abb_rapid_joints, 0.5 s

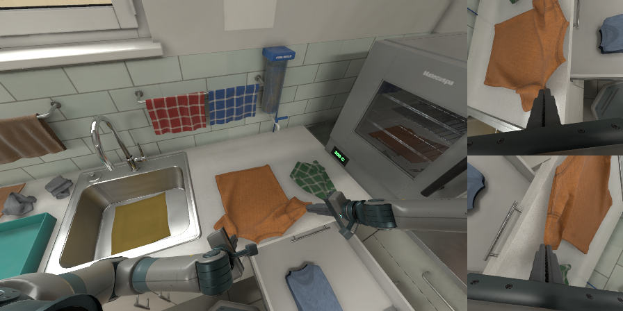R joints 88 57 -135 118 14 -23 -27, 543 -248 954, 44 43 -79, 50 61 62, 2. L joints 17 22 -74 139 -12 -108 16, 377 45 956, 58 -8 -81, -69 -58 -44, 2. Torso joints 901. Base. Head 8 45. Camera 135 9 1629, 70 10 -71, 14 -99 0
T_ROB_R: MoveAbsJ [88.1,57.2,-135.4,118.4,14.2,-22.6,-27.2], vmax, fine, tool0;
T_ROB_R: g_MoveTo 2.4;
T_ROB_L: MoveAbsJ [16.8,22.3,-74.0,138.8,-11.5,-107.8,16.0], vmax, fine, tool0;
T_ROB_L: g_MoveTo 2.0;
Set_torso [901.1];
Set_base [0.0,0.0,0.0];
Set_head [8.0,44.9];

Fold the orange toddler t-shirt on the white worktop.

T_ROB_R: MoveAbsJ [83.7,58.9,-131.8,118.0,14.9,-23.1,-30.7], vmax, fine, tool0;
T_ROB_R: g_MoveTo 5.3;
T_ROB_L: MoveAbsJ [15.2,22.5,-75.7,137.4,-13.6,-105.8,17.1], vmax, fine, tool0;
T_ROB_L: g_MoveTo 0.0;
Set_base [0.1,0.0,0.0];
